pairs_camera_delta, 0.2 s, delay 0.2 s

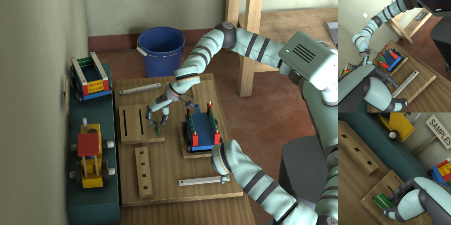R -37 35 1887, 1 75 66, -99 8 -8, 13, tips 13 26 105, 18 52 105, 4 52 105. L 145 177 1582, 0 75 67, 14 66 -74, 15, tips 13 -20 104, 13 -59 105, 5 -37 62. Base. Camera 1339, 0 -75 -66

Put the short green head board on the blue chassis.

R: position x=+0 y=+0 z=+0 grip=-13 thumb thumb_x=-1 thumb_y=+9 thumb_z=+0 index index_x=+0 index_y=-10 index_z=+0 middle middle_x=-1 middle_y=-10 middle_z=+0 | L: rotation rx=+0.0 ry=+0.0 rz=+0.0 grip=-1 thumb thumb_x=+0 thumb_y=+0 thumb_z=+0 index index_x=-1 index_y=+0 index_z=+0 middle middle_x=+0 middle_y=+0 middle_z=+0 | base forward=+0 left=+0 turn_left=+0.0
